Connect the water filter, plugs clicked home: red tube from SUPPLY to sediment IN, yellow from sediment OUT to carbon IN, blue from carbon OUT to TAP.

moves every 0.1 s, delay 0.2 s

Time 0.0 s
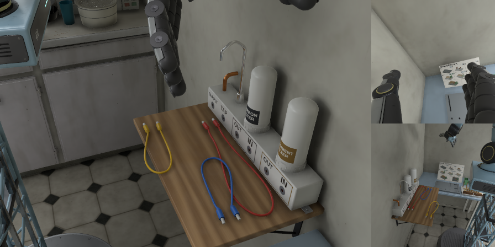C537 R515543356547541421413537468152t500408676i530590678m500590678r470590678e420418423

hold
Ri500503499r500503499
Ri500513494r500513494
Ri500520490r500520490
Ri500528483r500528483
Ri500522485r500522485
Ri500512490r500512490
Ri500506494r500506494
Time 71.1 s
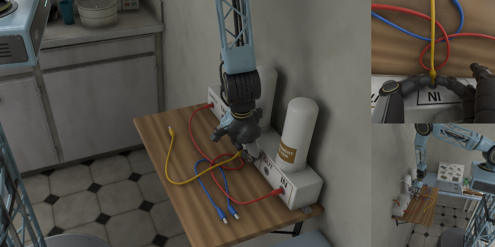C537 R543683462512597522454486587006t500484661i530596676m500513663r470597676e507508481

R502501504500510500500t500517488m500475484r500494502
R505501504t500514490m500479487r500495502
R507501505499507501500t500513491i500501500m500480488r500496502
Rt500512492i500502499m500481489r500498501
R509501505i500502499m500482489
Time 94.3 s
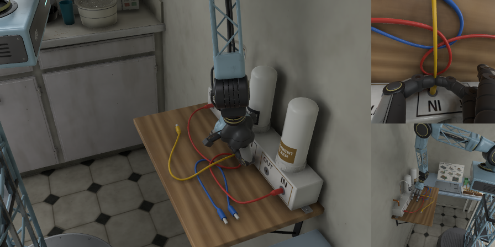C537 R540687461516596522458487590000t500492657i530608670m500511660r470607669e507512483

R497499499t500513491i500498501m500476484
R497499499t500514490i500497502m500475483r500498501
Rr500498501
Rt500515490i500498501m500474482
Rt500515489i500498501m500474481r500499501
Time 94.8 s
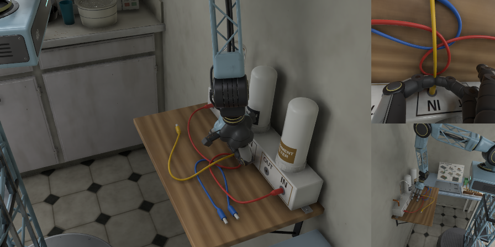C537 R539686461516596522458486590000t500492657i530607670m500510660r470606671e507511483

Rt500516489i500498501m500473481
R498499499r500499501
R499499500t500509493i500504497m500481487r500504497
R501499500t500496498i500514491m500497495r500514491
R501499500t500487500i500516489m500509499r500518488e499501503
R501499500t500486501i500514489m500511500r500515489
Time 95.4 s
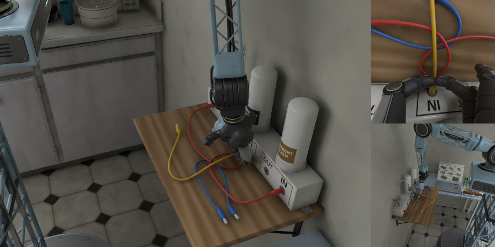C537 R539686461516596522458486590000t500492657i530605671m500510660r470605671e507511483

Rt500487501i500509492m500510500r500508493
Rt500494501m500505501
Rt500498500m500501500r500502498
Rt500501500r500502498
hold
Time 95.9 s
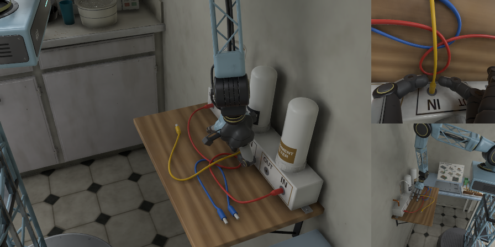C537 R539686461516596522458486590021t500477658i530623658m500521660r470623658e507511484

R498494499500499500500m500499500r500503497
R495483498500497500500
R491473498499492501500
R488470499498488501500e490472504
R488476500497484501500e490479509
R489488503496481501500
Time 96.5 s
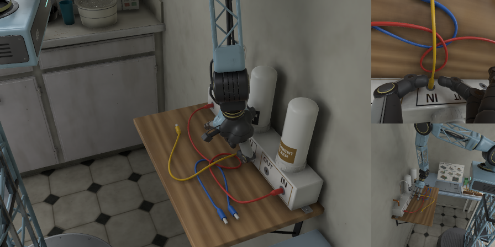C537 R537680461514596522454487588019t500478658i530624657m500520660r470622659e505506483

R491497505495480501500
R491501505495480501500
R491500505495480501500
R491500505495480501500e492503518
R491501506496480500500e491503520
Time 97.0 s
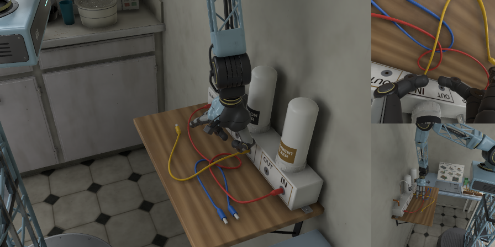C537 R532674462507598519429491570019t500478658i530624657m500520660r470622659e501500489

R491501506496480500500
R491500505495480500500
R491500505495480501500
R491500506495480501500
R491500506495480500500e490502518
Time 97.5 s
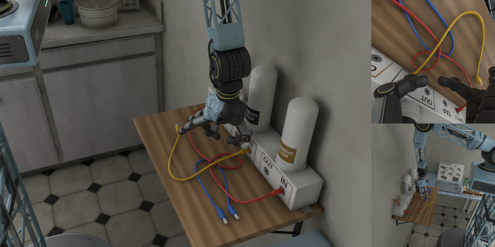C537 R528674464501599513409495541019t500478658i530624657m500520660r470622659e497501497

R491500506495480500500e489502519
R490500505495480500500e489502518
R491501505496480500500e489501517
R491500505496480500500
R491500506496480500500
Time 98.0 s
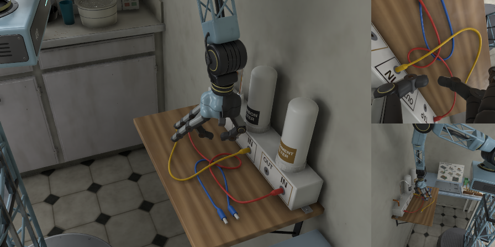C537 R523675467497600504400497507019t500478658i530624657m500520660r470622659e492502506

R491500506496480499500
R491501507496480499500
R491501506496480499500e489499514
R491500506496480498500e489499513
R491500506497480498500e490498511
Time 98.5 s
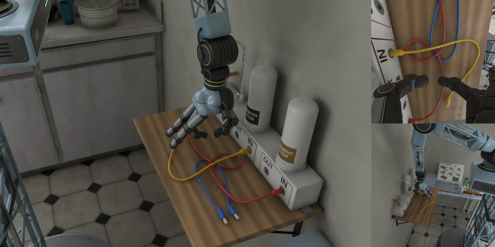C537 R518675469498600497404497472019t500478658i530624657m500520660r470622659e488501512

R492500506497480498500
R492501506497480498500
R492501507497480497500e486503517
R492500507498479497500e479509527
R492500507498479497500e472514535
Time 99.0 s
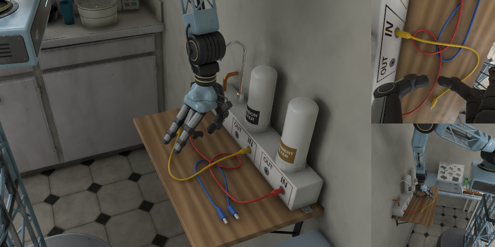C537 R514675472503600491420497440019t500478658i530624657m500520660r470622659e483500518

R492500507498479497500e468518538
R492500508498480496500e465522538
R492500507498480496500e463524537
R492500507499480496500e462528535
R493500507499479496500
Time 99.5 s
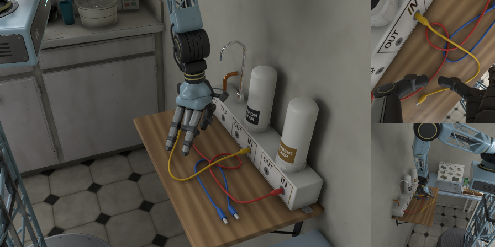C537 R510675475511599490446497416019t500478658i530624657m500520660r470622659e469507533

R493500507499479496500
R492501507499479496500
R493500507500480496500e465530524
R493500507500480496500e465534521
R493500507501480496500e467532519
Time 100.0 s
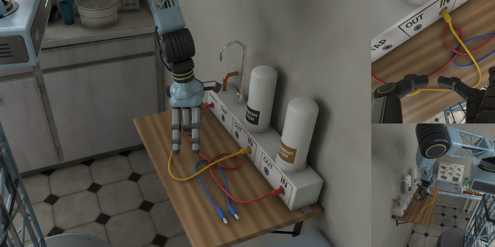C537 R507675478520598493479498402019t500478658i530624657m500520660r470622659e451521548

R493501506501480495500e472531514
R494501506501480495500
R493501506501480495500
R494500507502480496500e476532509
R494500506502480496500
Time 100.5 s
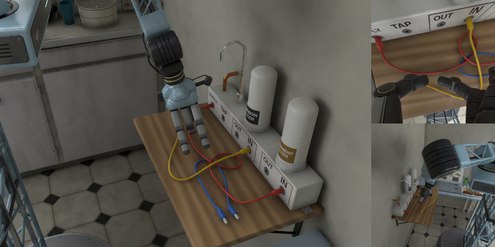C537 R504675481527596502514498401019t500478658i530624657m500520660r470622659e436536557

R494501506502479496500
R494501506502479495500
R494500506502480495500e487530500
R494500506502480496500e489529499
R494501506502480496500e491530497
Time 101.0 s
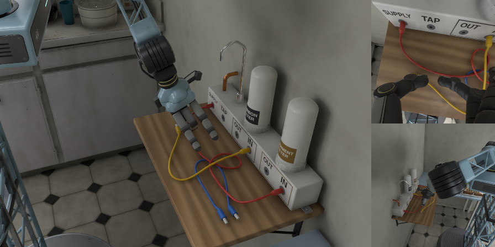C537 R501675485531594515548498412019t500478658i530624657m500520660r470622659e426551559

R495501506502480496500e496525496
R495501505502480496500e509510496
R496500505503480496500e518503495
R496500505503480496500e522497495
R496500505502480496500e520499494
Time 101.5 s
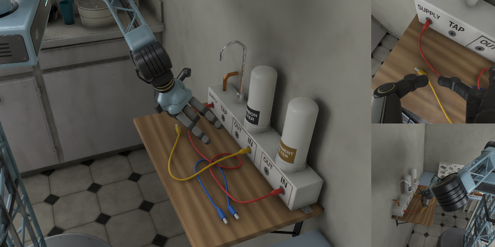C537 R499675488530591528575496434019t500478658i530624657m500520660r470622659e423563558

R495502506502480496500e521497494
R496506505502482496500e517505493
R498512503502485497500e517507493
R499518500501490499500e522506490
R500518500501494500500e521501492
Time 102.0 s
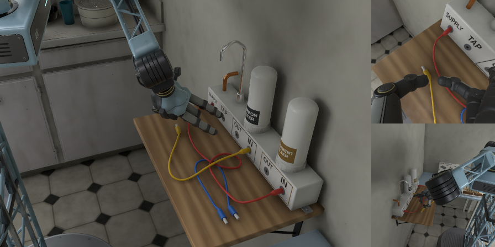C537 R497676492524588540593492463019t500478658i530624657m500520660r470622659e432562556

Re513499495
hold
hold
hold
R500508495502498499500
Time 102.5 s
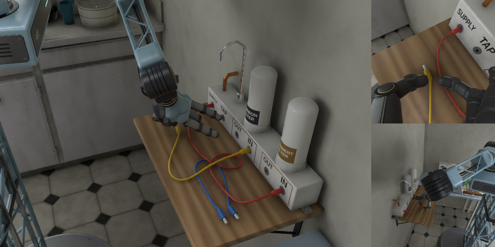C537 R496682492521587544596491473019t500478658i530624657m500520660r470622659e439564553

R499516490503497498500e521514487
R498521487503497498500e529511484
R500519491503497499500e525508486
R499517495
R499515498
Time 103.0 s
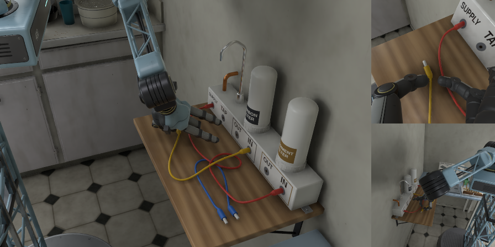C537 R496687489521586547596490475019t500478658i530624657m500520660r470622659e445567549

hold
Rt500501502m500497500r500502498
R501507498t500501503m500495500
hold
Rt500501503m500495500
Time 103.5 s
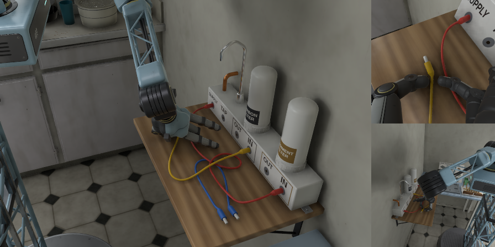C537 R495692489520585549597491477017t500480655i530624657m500520660r470624658e449570547

Rt500501503m500495500
Rt500501503m500495500
Rt500502503m500495500
Rm500495500
Rt500502503m500495500
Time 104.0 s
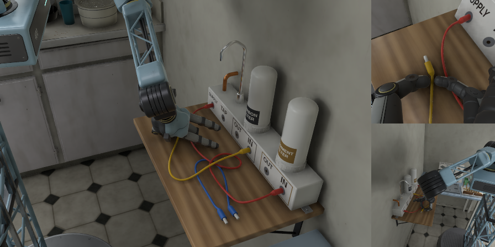C537 R495692488520585549597491477008t500481655i530624657m500512660r470624658e449570547

Rm500495500
Rt500502502m500495500
Rt500503502m500495500
hold
Rt500501501i500499501m500494497r500501499
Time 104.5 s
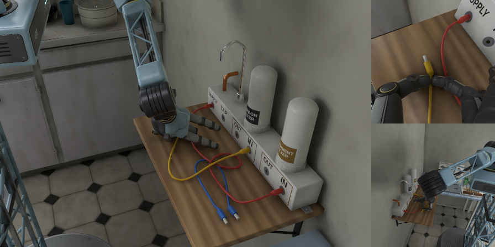C537 R495692488520585549597490477001t500483656i530624657m500507660r470623658e449570547

Rt500502501i500498502r500499500
Ri500497503
Rt500502501i500497503r500499501
Ri500496504
hold
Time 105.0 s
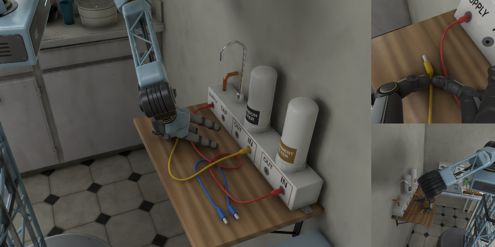C537 R495691488520585548597490477000t500484656i530623658m500507660r470622659e449570547

hold
Rt500502500i500500499m500493496r500498502
hold
Rt500503500i500500499m500491495r500497502
Rt500504500i500497503
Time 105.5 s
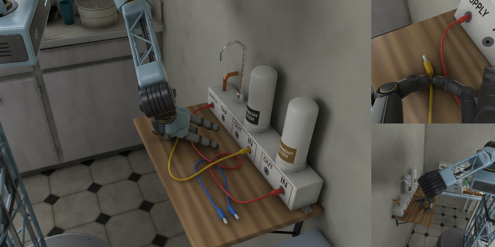C537 R495692488520585548597490477000t500484656i530619662m500507660r470623659e449570547

hold
R501502500501501500500i500496504m500489494r500493506
R501491500501502500500t500505500i500499501
R500477500500503500500t500506499i500502498m500488493r500492506e498482506
R500462500500505500500t500507498i500502498m500487492r500496503e496471509
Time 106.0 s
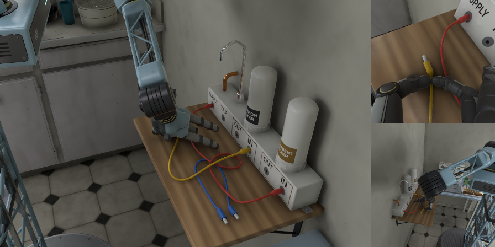C537 R495692488520585548597490477000t500484655i530617664m500506660r470622659e449569547

R501456497500507499500t500507497i500500499m500486491r500497502e497467508
R506458491500510499500t500508497i500500499m500484490r500495503e502466505
R512467482499514498500t500508496i500501500m500483489r500494504
R519477473498517497500t500509496r500494504
R522485468497519496500t500510495m500482487r500496503
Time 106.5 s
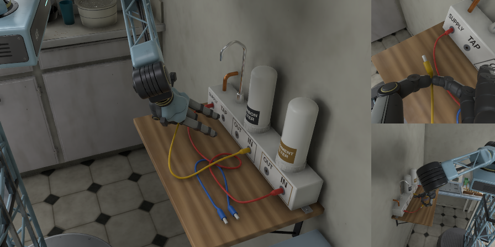C537 R496675487526585546594489467000t500485657i530612667m500506661r470613666e448556550

R524488466497520496500i500500499m500481487r500498501e516486492
R524489466497520496500t500511495i500498502m500480486e514489492
R525492465497521497500i500496502r500501499e514490492
R526495465498521497500t500512494m500479485e518488490
R526497465498521498500i500502498m500478484e519488488
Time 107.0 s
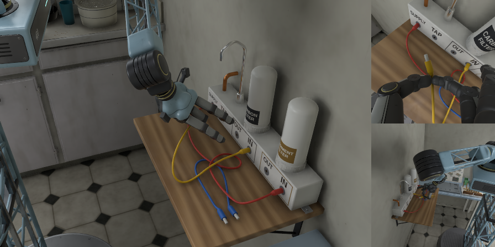C537 R507666471544584531578481440000t500485657i530613666m500506662r470607670e456547547

R526501463498521499500t500512493i500507495m500477483
R527504463498521500500t500513493m500476483
R528509462499521500500t500513492m500475482
R528513461500521501500r500499501
R528515460500521502500t500514492i500502498m500474481
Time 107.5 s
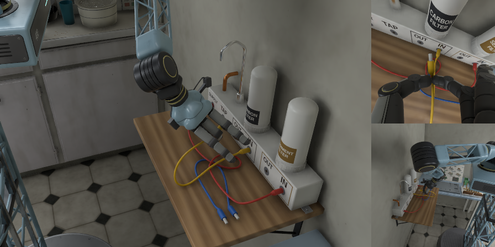C537 R520665453553584511551478417000t500485657i530611668m500506662r470608669e467541540

R528516461500520503500t500515491m500474480
R526517466500518503500r500498501
R522518475500515502500
R519519485500511501500i500504497m500473479
R515520495499507501500t500516490
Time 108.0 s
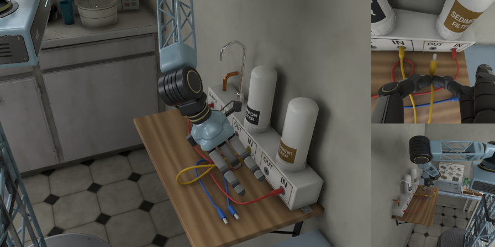C537 R534673434551586493521480404000t500485658i530610669m500506663r470607670e483539526

R512520501499505500500m500472478r500499500
R511519504499503500500m500471477r500499501
R508515503500502500500t500517489m500471476r500499501
R505509502500501500500t500516490i500502499m500472477r500495503
Rt500513492i500499500m500476482r500493504
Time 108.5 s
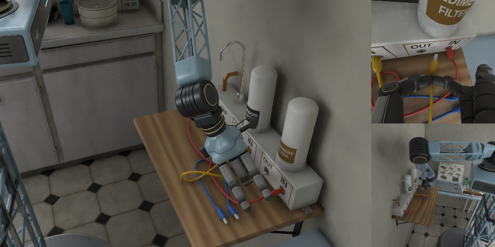C537 R541683431549586486508480402000t500485658i530609669m500506663r470605671e487542522

Rt500512493i500499501m500478484r500493503
Ri500498501r500495503
Ri500495503r500496502
Ri500496502r500497501
Ri500496502
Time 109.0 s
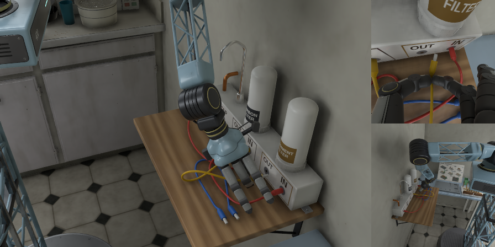C537 R542685431549586486507480402000t500485658i530609670m500506663r470598675e487544522

Ri500496502
Ri500495502
Ri500495502
Ri500496502
Ri500495502
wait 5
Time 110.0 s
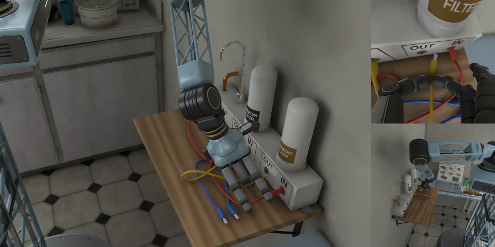C537 R542685431549586486507480402000t500485658i530594676m500506663r470595676e487544522

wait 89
R500500501499498501500
R499501502498496503500
R499502505497493505500
R499502506497491507500
R499503507497490507500
R499502506496491507500
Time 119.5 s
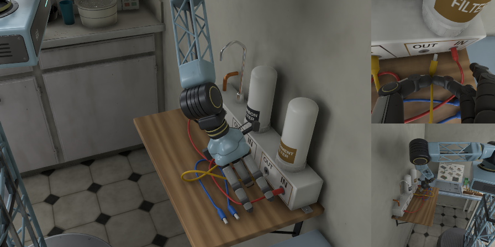C537 R542686432546588486513478403000t500485658i530594676m500506663r470595676e487543522

R498502505497493506500
R499501504498495504500t500514492m500476482
Rt500512493m500478484
Rt500514492m500476482
Rt500516490m500472478
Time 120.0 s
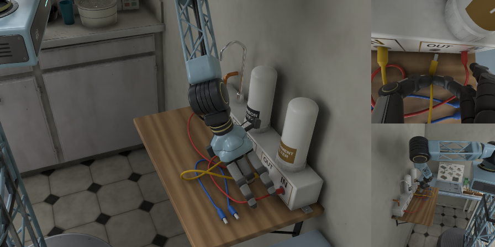C537 R541687435539591488529475407000t500485658i530594676m500506663r470595676e487541521

Rt500518488m500469474
Rt500520486m500466470
Rt500522484m500463466
Rt500524482m500461462
hold
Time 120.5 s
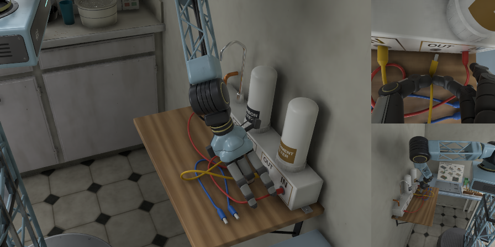C537 R541687435538592488529475408000t500486658i530594676m500506663r470595676e487541521

hold
hold
Rt500524482
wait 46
R501500501
R501498504
R502497506
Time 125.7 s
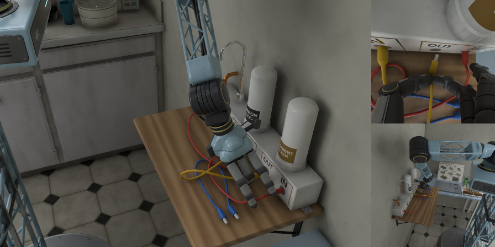C537 R541687435538591488529475408000t500486658i530594676m500506663r470595676e487541521

R504497506
R506499504
R506500502
R505500501
R505499501501499499500
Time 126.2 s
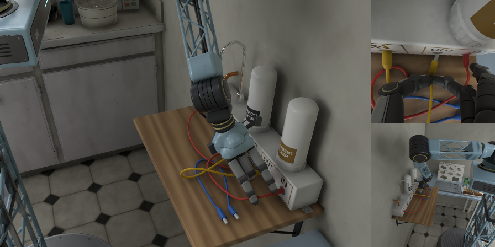C537 R542686437538591488529475408000t500486658i530594676m500506663r470595676e487539522

R504498499502499498500
R503497496503499496500
R503496494504499494500
R503497494504499494500
R503497495503499495500
